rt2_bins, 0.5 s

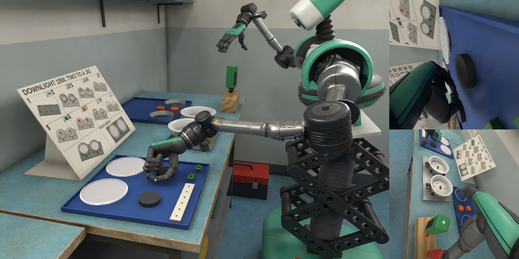R 436 -280 1066, 0 1 -100, 53 85 1, 96, tips 15 -37 106, 21 129 107, 4 131 108, -13 131 104, -31 124 84. L 556 512 802, 8 78 -63, -99 11 0, 0, tips 17 -35 106, 19 -54 108, 7 -43 69, -10 -41 61, -22 -40 55. Base. Camera 279 1169 1229, 22 -91 -36, -97 -24 0

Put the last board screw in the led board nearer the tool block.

0 128 128 128 128 128 128 0 128 128 128 128 128 128 128 128 128 128 128 128 128 128 128 128 129 122 128 128 128 255 128 128 128 128 128 128 128 128 128 128 128 128 128 128 128 128 128 128
